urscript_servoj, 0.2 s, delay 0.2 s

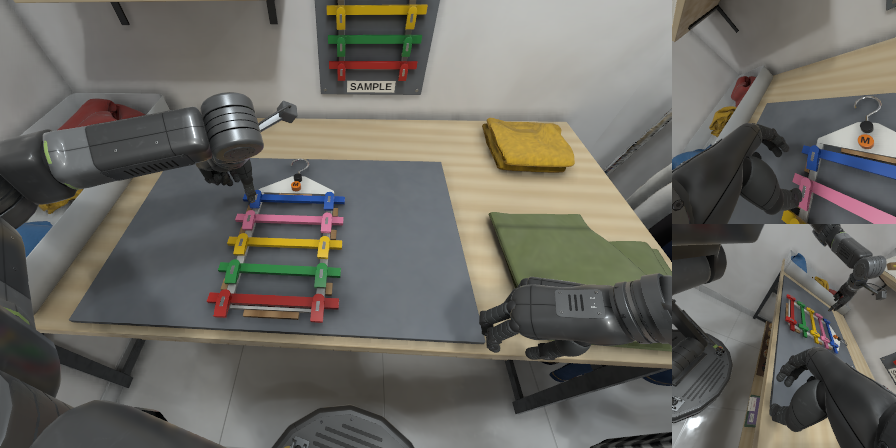R joints 96 71 -98 135 103 -51 -28, 299 -159 105, 0 0 -100, 7 100 0, 32, tips 15 23 125, 24 70 126, 6 71 126, -10 40 66, -21 39 60. L joints 87 62 -85 116 51 -104 110, 466 354 110, 1 1 -100, -50 -87 -1, 55, tips 15 -12 125, 24 -81 126, 6 -82 126, -10 -40 66, -22 -39 59. Torso joints 249. Base. Head 18 47. Camera 107 25 532, 59 21 -78, 30 -95 -2
servoj([1.6796, 1.2445, -1.7064, 2.3614, 1.7928, -0.8970, -0.4972]) # right
rq_move(170) # right
set_thumb([0.015, 0.023, 0.125]) # right
set_index([0.024, 0.070, 0.126]) # right
set_middle([0.006, 0.071, 0.126]) # right
set_ring([-0.010, 0.040, 0.066]) # right
set_little([-0.021, 0.039, 0.060]) # right
servoj([1.5188, 1.0771, -1.4815, 2.0229, 0.8879, -1.8203, 1.9140]) # left
rq_move(110) # left
set_thumb([0.015, -0.012, 0.125]) # left
set_index([0.024, -0.081, 0.126]) # left
set_middle([0.006, -0.082, 0.126]) # left
set_ring([-0.010, -0.040, 0.066]) # left
set_little([-0.022, -0.039, 0.059]) # left
set_torso([0.249])
set_base([0.000, 0.000, 0.0000])
set_head([0.3102, 0.8130])

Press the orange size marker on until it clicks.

servoj([1.6824, 1.2441, -1.7044, 2.3615, 1.7949, -0.8999, -0.4961]) # right
rq_move(169) # right
servoj([1.5228, 1.4551, -1.4731, 2.3881, 0.9033, -1.6802, 1.7320]) # left
rq_move(108) # left
set_thumb([0.015, -0.011, 0.125]) # left
set_index([0.023, -0.082, 0.126]) # left
set_torso([0.247])
set_base([0.000, 0.000, -0.0001])
set_head([0.3084, 0.8135])
